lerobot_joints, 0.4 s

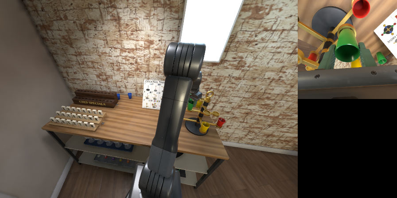R joints 14 30 81 -8 60 39, 555 -219 1021, 13 -16 -98, 77 64 0, 45. Torso joints 429. Base. Head 9 36. Camera -82 12 1487, 80 12 -58, 15 -99 0
{"j1.pos": 14.1, "j2.pos": 30.2, "j3.pos": 80.6, "j4.pos": -8.2, "j5.pos": 59.7, "j6.pos": 39.4, "grip.pos": 41, "t1.pos": 429.2, "forward.pos": 0.0, "left.pos": 0.0, "turn_left.pos": 0.0, "pan.pos": 8.5, "tilt.pos": 35.5}

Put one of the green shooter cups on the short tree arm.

{"j1.pos": 14.1, "j2.pos": 30.7, "j3.pos": 81.5, "j4.pos": -8.3, "j5.pos": 58.3, "j6.pos": 39.6, "grip.pos": 57, "t1.pos": 429.2, "forward.pos": 0.1, "left.pos": 0.2, "turn_left.pos": 0.0, "pan.pos": 8.5, "tilt.pos": 35.5}
